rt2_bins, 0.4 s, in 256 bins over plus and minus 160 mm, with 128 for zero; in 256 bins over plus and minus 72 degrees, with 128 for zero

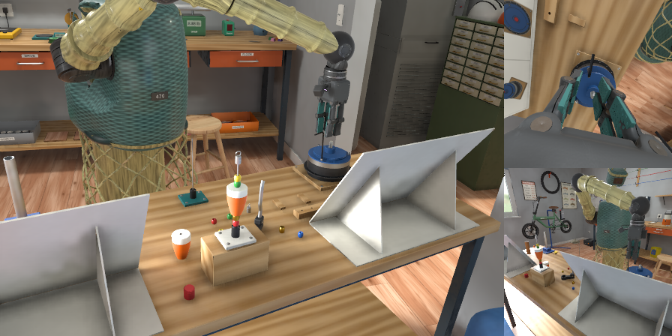R 687 309 179, 1 1 -100, -99 11 -1, 31. Camera 1502 -578 613, -72 54 -44, 58 81 5

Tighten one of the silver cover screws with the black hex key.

0 128 122 136 128 128 158 102
